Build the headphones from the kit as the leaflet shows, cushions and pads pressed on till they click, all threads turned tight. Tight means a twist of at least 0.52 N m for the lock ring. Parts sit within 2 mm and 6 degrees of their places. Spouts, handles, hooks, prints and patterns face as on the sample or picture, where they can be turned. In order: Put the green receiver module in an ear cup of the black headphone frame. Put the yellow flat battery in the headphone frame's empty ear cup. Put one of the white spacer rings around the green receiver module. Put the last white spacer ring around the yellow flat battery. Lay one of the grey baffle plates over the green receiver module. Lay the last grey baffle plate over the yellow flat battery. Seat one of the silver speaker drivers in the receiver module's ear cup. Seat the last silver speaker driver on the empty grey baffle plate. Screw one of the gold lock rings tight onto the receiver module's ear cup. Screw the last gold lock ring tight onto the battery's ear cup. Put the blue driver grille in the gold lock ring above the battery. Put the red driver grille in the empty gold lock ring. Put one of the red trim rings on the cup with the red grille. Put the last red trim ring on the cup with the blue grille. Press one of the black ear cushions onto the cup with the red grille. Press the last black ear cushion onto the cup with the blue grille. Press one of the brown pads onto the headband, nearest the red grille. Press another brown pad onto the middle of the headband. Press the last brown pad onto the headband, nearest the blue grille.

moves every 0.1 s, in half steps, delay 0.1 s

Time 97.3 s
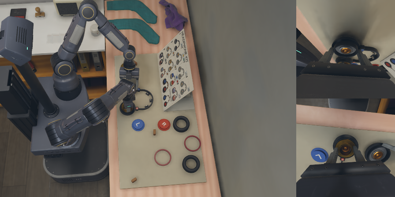C563 R471914445498600499475500597048e445808390 L474917475497587450600500494076e424813532

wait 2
R498498501500504500496
R498498501500524500508
R498498499502544499500
R498498499502556499500
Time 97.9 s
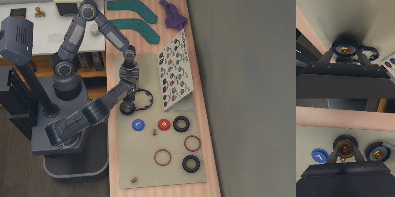C563 R471914445498600499486500599048e444807391 L474917476497587450600500494076e424813532

R498498501500554500500
R498498501500536500500
hold
R499498498
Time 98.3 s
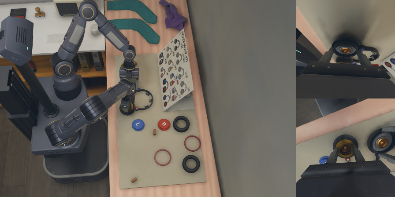C563 R471914445498600500516500599048e442806393 L474917476497587450600500494076e424813532

hold
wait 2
R498498499500500500490
R498498499500508500500
R498498501500544500500e497498505
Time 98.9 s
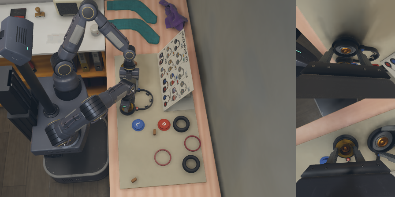C563 R471914445498600500518500598048e442806393 L474917476497587450600500494076e424813532

R498498501500578500500
R498498501500562500500
R499498498500526500500
hold
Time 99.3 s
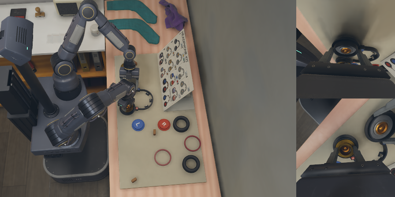C563 R471914446498600501553500585047e440805395 L474917476497587450600500493076e425813533

hold
hold
hold
R498498501500526500500
R498498501500546500500
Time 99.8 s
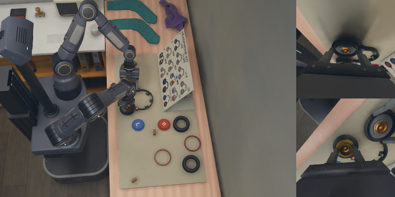C563 R471914445498600501558500582047e440804395 L474917476497587450600500493076e425813532

R500498500500536500500
hold
R499498498
hold
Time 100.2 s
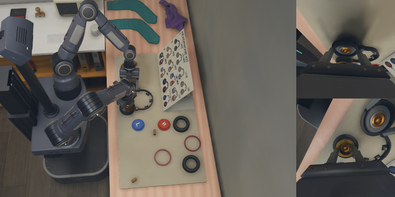C563 R471914445498600501568501573047e439804396 L474917476496587450600500493076e425813533

hold
R500498500499502498500
R500498500500498500511 L498498499500496500515
R500498500500498500500
hold
L499498498500500500500
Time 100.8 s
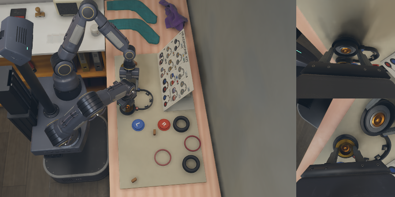C563 R472914445498600501567501574047e439804396 L474917476497587450600500494076e424813533

hold
hold
R497496497500498500500 L498496501
R497478497502490499500 L497480513502496501500
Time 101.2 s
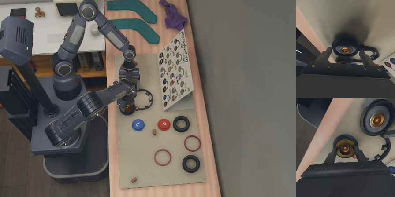C563 R472914446498600501567501574058e439804396 L474917476497587450600500494091e424813532

R497460497506478498500 L497464532506488507500
R498462494513448494500 L492468560519462517500
R500476492521418492534 L487482587531432531471
R499488490521404488500 L482492597538412533500
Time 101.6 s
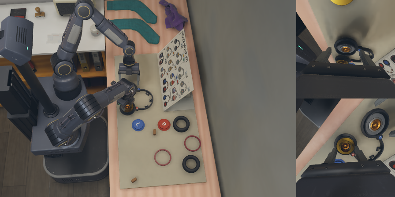C563 R471908445500600507544494590058e437802387 L473911485498591458599509514091e417806528

R499494490522400483500 L479498602542402530500
R497498490523396477500e510518426 L477500604543396521500
R499498490523396473500e510522424 L478500600544400515500
R499498490522396469500 L484506575533422507500
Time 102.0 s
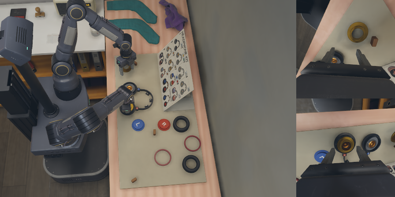C563 R471907443501597524471477593084e438805372 L469911507501599486561510578062e411799521

R498498492521400465500 L488512547521452502500
R498498492522402461500 L494510523511476501500
R497498490521406457500
R499498490518418460500
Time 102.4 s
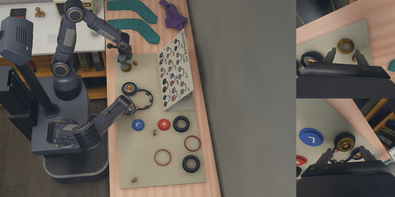C563 R471906441503591541412483545092e439811357 L467913516500600500533500594062e411799519

R498496492515432465500
R499498496509462479500 L498500501
R498498499504486491500
hold
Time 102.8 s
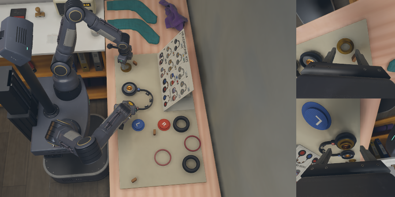C563 R471906440503586550400500506092e439816350 L467913516500600500533500594062e411799519

hold
R498514509 L499516498
R499526517 L499532496
R500534521 L499534498
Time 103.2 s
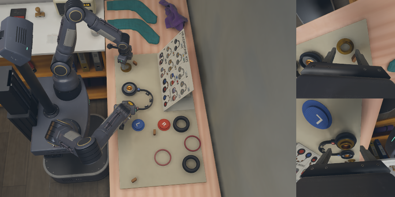C563 R471908441504586550400501506092e442817352 L467915516500600500534500594062e414800519

R500536521 L498528501
R498534521 L498518501
R499528517e527516522 L498508499
R498516509 L498502499
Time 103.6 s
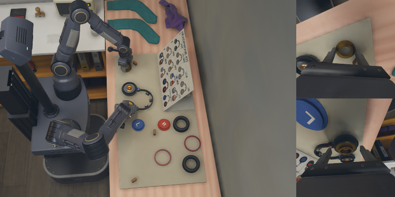C563 R472915446503586550400501506092e448820357 L468920516500600500533500594062e417801519

hold
hold
R499498498500500500476 L500498500500500500476
hold
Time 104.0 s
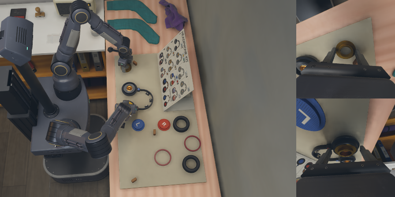C563 R472917446503586550400501506092e448820357 L468921516500600500533500594062e417801519

hold
R498498501
hold
hold
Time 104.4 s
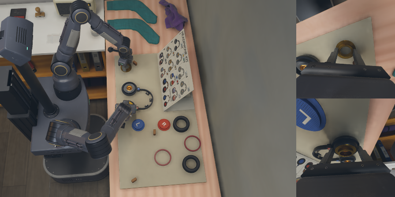C563 R472917446503586550400501506076e448820357 L468921516500600500534500594047e418801519

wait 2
L499488488500478500500
L503476474499452498500
L505470457499426496500
L507472450499408496500
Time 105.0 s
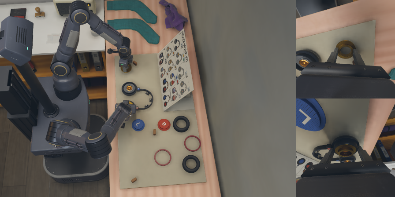C563 R472917446504586550400501506076e448820357 L468918512501600500511500599047e416799515

L509472443496396495500
L509474443496396495500
L509472443495396495500
L509472443495396495500
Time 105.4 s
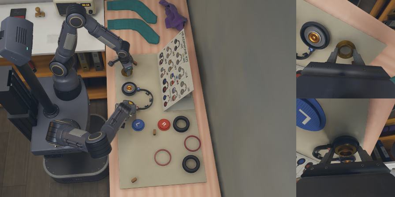C563 R472917446504586550400501506076e448820357 L470912500505600500441503581047e414796506

L508474446495396495500
L508474446492398494500
L509472443490396494500
L508476446490398494500
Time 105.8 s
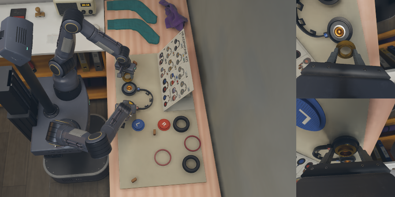C563 R472917446504586550400501506076e448820357 L472906488509600500402508517047e411793496

L506488448491404496500
L505502453491412496500e505502451
L504522470493442498500
L502536485497468497500
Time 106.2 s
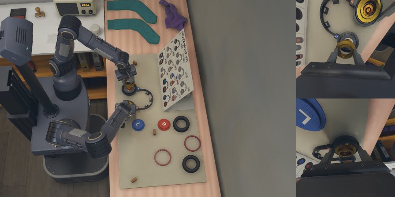C563 R472917446503586550400501506076e448820357 L474905478511599500412510453047e411793485

L499526496
hold
L498498501498500501500
hold
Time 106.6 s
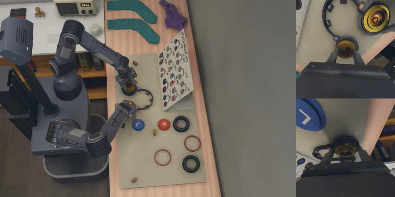C563 R472917446503586550400501506076e448820357 L474910477512599500417510445047e413794483

hold
L498508501499500498500
L499514502
L497514503
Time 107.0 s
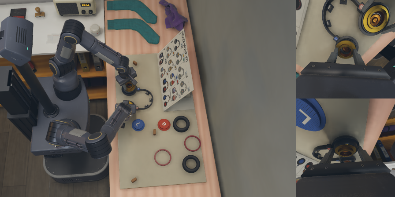C563 R472917446503586550400501506076e448820357 L474911477512599499417510445047e415795483

L496508501
L492504500
L489502499
L492500500499500502500
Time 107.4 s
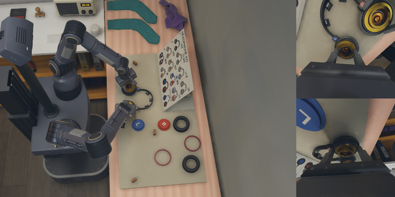C563 R472917446503586550400501506076e448820357 L473913477512599500417510445047e415795483

L496500501500500506500
L498500501501500512500
L498502501500500516500
L500502500500500515500
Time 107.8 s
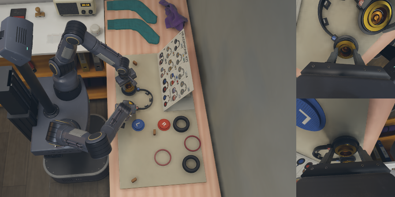C563 R471917446503586550400501505076e448820357 L473913477506600500417505445047e418796483

L500502500500500508500
L500502500
L500502500
L500502500
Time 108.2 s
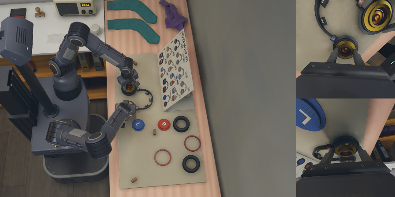C563 R472917446503587550400500506076e448820357 L473914477500600500416500445047e420797482

hold
hold
L500502500500526500500
L500502500500554500500
L500502500500584500500
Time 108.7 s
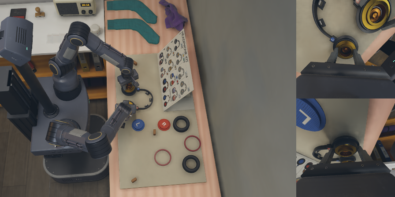C563 R472917446503587550400500506076e448820357 L473914477500600500408500461047e420797484

L500502500500604500500
R498498501500500500500 L500502500500612500500
L499502498500614500500
L499502498500616500500
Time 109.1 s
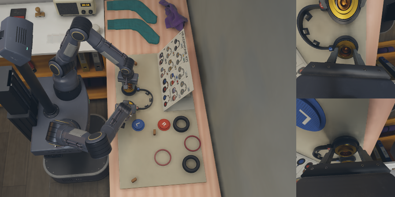C563 R472917446503587550400500506076e448820357 L473914477500600500407500537047e422798492

L499502498500616500500
L498502499500614500500
L498502499500616500500
L498502499500618500500
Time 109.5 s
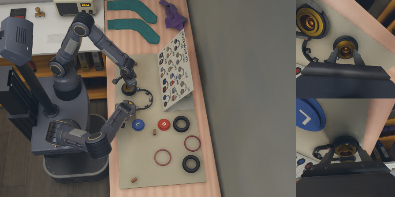C563 R472917446503587550400500506076e448820357 L473914477500600500466500594047e423799500

L498502499500616500500
L498502499498616501500
L496502499498616501500
L496502499500616500500
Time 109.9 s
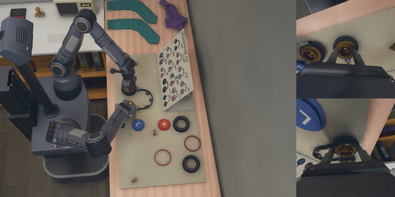C563 R472917446503587550400500506076e448820357 L473914477500600500547500588047e425801507

L496502499500616500500
L496502499498614501500
L496502499498614501500
L496502501500616500500
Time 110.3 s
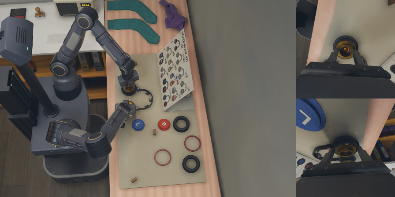C563 R472917446503587550400500506076e448820357 L473914477500600500597500524047e426804512

L496502501500616500500
L496502501500616500500
L496502501500614500500
L496502501500616500500
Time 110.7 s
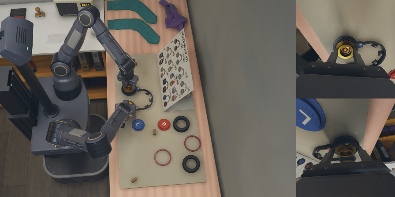C563 R472917446503587550400500506076e448820357 L473914477500600501583500444047e427807518

L497502503500612500500
L499502502500594500500
L499502502500570500500
L498502501500540500500
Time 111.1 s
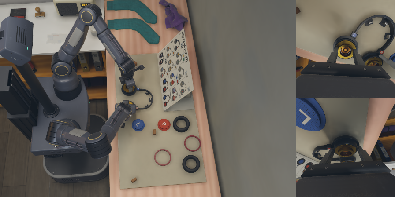C563 R472917446503587550400500506076e448820357 L473914477500600500529500404047e428810523

R500500500
hold
hold
L498502501500500500511
hold
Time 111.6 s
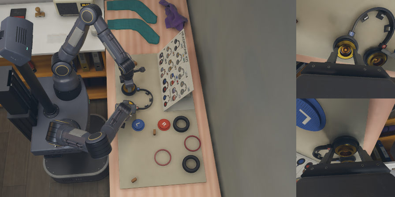C563 R472917446503586550400500506076e448820357 L473914477501600500522500402047e429810523

hold
hold
hold
hold
L499500498500492500500
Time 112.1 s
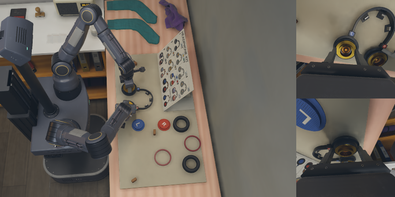C563 R472917446503586550400500506076e448820357 L473914477500600500522500402058e429810523

L499498498500476500500
L500498500500464500500
L500498500500460500500
L499498498500446500500
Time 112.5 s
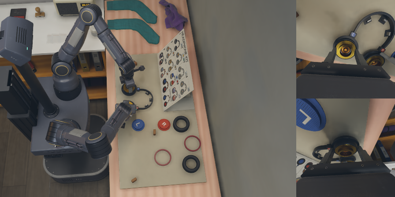C563 R472917446503586550400500506076e448820357 L473914477500600500539500408058e428809522

L498498501500418500500
L498498501500398500500
L498498501502390499500
L498498501500388500500
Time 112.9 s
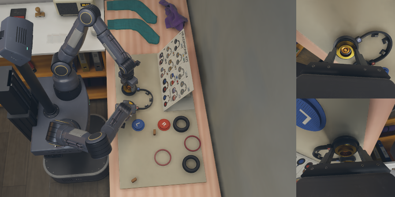C563 R472917446503586550400500506076e448820357 L473914477500600500585500448058e427806517

L498500499500388500500
L498500501501388502500
L500498500500390500500e498492480
L498498501500388500500
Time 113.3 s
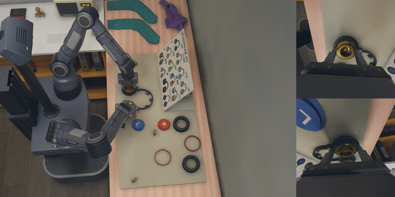C563 R472917446503586550400500506076e448820357 L473914477499600500596501527058e426804512

L498498501500388500500
L498498499500388500500
L498500499500390500500
L498500501500388500500
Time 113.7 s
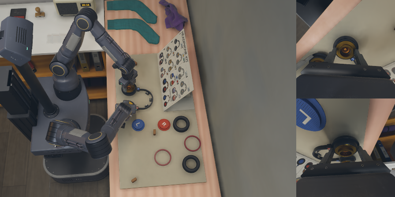C563 R472917446503587550400500506076e448820357 L473914477500600500546500589058e425801506

L498500501500388500500
L498498501500390500500
L498498501500388500500
L500498500500388500500
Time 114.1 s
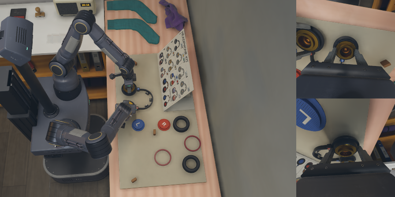C563 R472917446503587550400500506076e448820357 L473914477500600500467500595058e423799500

L500500500500388500500
L498500501500388500500
L498500501500388500500
L498498501500388500500
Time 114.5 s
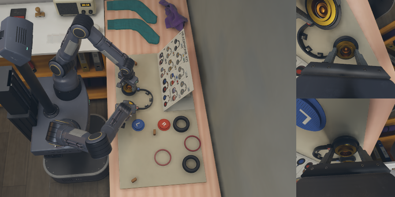C563 R472917446503587550400500506076e448820357 L473914477500600500408500540058e422798492

L498498501500390500500
L498500501500404500500
L498500501500434500500
L498498501500464500497
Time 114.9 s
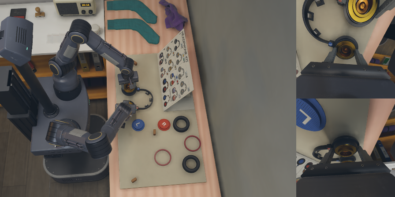C563 R472917446503587550400500506076e448820357 L473914477500600500405500468058e421797485

L498498501500484500496
hold
hold
L498500499500502500497
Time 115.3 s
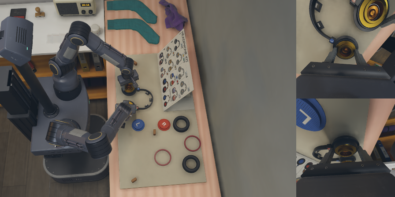C563 R472917446503587550400500506076e448820357 L473914477500600500409500457054e420797484

hold
L498500501500500500497
hold
L498498501500500500497
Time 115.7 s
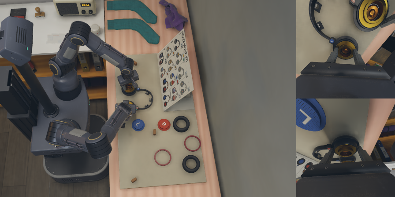C563 R472917446503587550400500506076e448820357 L473914477500600500409500458047e421797484

hold
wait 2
L498498501500508500500
L498498501500524500500
L498498501500552500500
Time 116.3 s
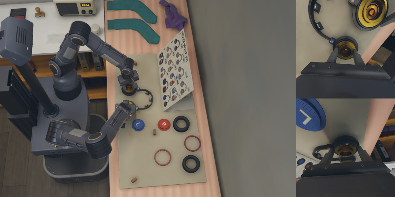C563 R472917446503587550400500506076e448820357 L473914477500600500406500465047e421797485

L498498501500584500500
L498498501499606498500
L498498501499612498500
L498498501500614500500
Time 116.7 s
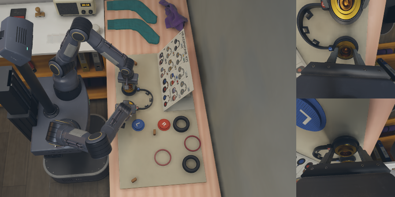C563 R472917446503587550400501506076e448820357 L473914477500600500406500533047e422798492

L498498501500612500500
L498498501500612500500
L496498501500612500500
L498498501500614500500
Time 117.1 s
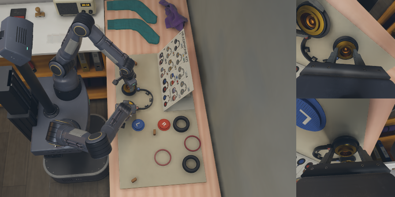C563 R472917446503586550400500506076e448820357 L473914477500600500461500592047e423799499

L498498501498612501500
L498498501498612501500
L498498499500612500500
L498498499499610498500
